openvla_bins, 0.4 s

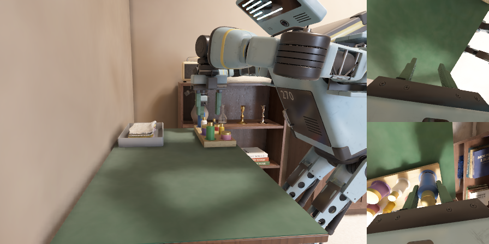R 104 -35 1347, 0 98 20, -8 -20 98, 43. L 83 -37 781, 0 98 21, 98 -4 18, 55. Base. Camera 338, 0 -98 -21

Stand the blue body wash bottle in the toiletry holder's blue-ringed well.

128 136 130 128 128 128 93 128 128 128 128 128 128 128 128 128 128
